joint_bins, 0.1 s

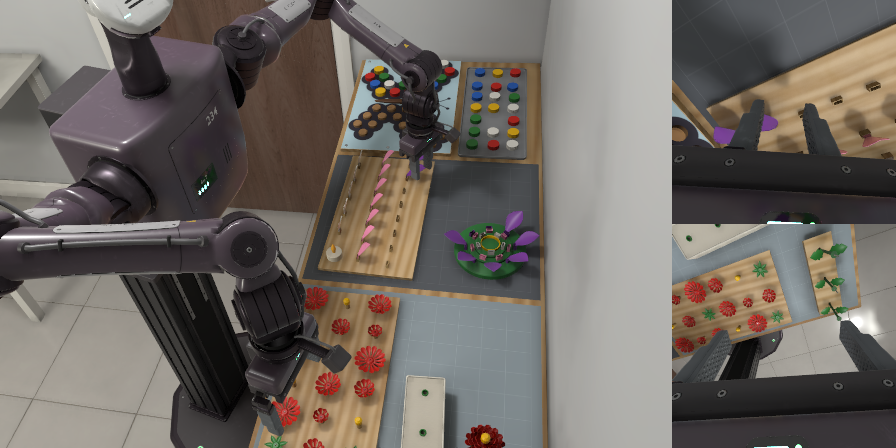R joints -23 135 28 111 -71 37 138, 441 -307 378, 0 0 -100, 0 -100 0, 110. L joints 65 86 -92 99 -63 -6 83, 359 471 86, 0 -1 -100, -32 -95 0, 39. Torso joints 796. Base. Camera 756 -654 1191, -35 59 -73, 91 40 -11

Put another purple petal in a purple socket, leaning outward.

128 128 128 128 128 128 128 255 125 132 128 127 130 130 151 90 128 128 128 128
